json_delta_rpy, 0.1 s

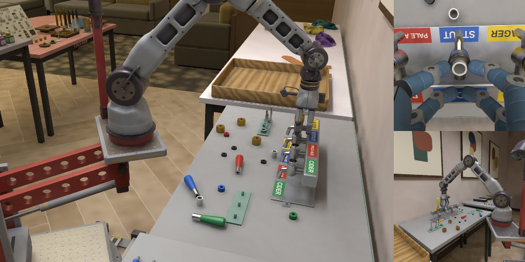R 853 -245 122, 0 -1 -100, 57 82 0, 21, tips 18 -18 147, 18 19 147, -18 10 143, -18 -10 143. Base. Camera 130 -1254 700, 29 85 -45, 95 -31 2

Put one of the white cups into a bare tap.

{"arm": {"grip": 0.36, "thumb": {"thumb_x": 0.0, "thumb_y": -1.6, "thumb_z": 0.0}, "index": {"index_x": 0.0, "index_y": 1.3, "index_z": 0.0}, "middle": {"middle_x": 0.0, "middle_y": 3.5, "middle_z": 0.6}, "ring": {"ring_x": 0.0, "ring_y": -3.5, "ring_z": 0.6}}}
